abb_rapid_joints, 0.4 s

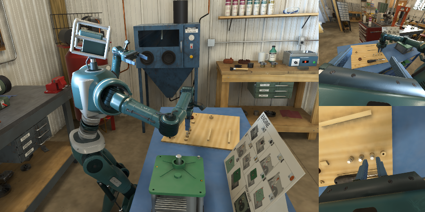R joints 59 60 -56 109 -102 100 87, 433 -299 73, 1 1 -100, -69 -72 -1, 24. L joints 48 40 6 132 -81 82 -3, 366 146 390, 41 -88 -24, -91 -39 -12, 110. Torso joints 390. Base. Camera -262 -1282 682, 44 82 -37, 88 -48 -4
T_ROB_R: MoveAbsJ [59.5,59.7,-56.2,108.5,-102.2,100.2,87.1], vmax, fine, tool0;
T_ROB_R: g_MoveTo 24.0;
T_ROB_L: MoveAbsJ [47.6,39.7,5.9,131.7,-80.7,82.3,-2.5], vmax, fine, tool0;
T_ROB_L: g_MoveTo 110.0;
Set_torso [390.2];
Set_base [0.0,0.0,0.0];

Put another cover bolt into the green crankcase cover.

T_ROB_R: MoveAbsJ [59.0,59.7,-56.4,108.6,-102.7,99.6,87.3], vmax, fine, tool0;
Set_base [0.0,0.1,0.0];
